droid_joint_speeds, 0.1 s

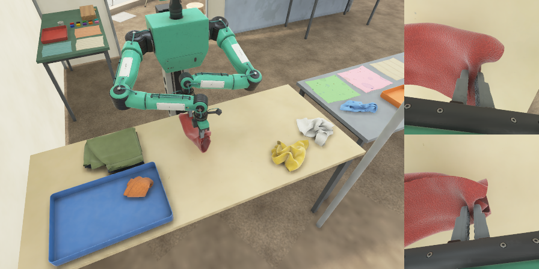R joints 78 24 -88 92 78 -88 -22, 602 -64 944, 1 0 -100, 100 0 1, 8. L joints 67 10 -84 113 62 -101 9, 422 -66 946, 13 0 -99, -99 0 -13, 12. Torso joints 689. Base. Camera 1454 -362 1870, -66 23 -72, 35 94 -2

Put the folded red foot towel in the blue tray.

[0.06, 0.19, 0.08, -0.16, 0.08, -0.04, -0.37, 0.93, 0.12, -0.35, 0.09, -0.55, 0.07, 0.02, -0.21, 0.94, 0.001, 0.000, 0.000, 0.00]
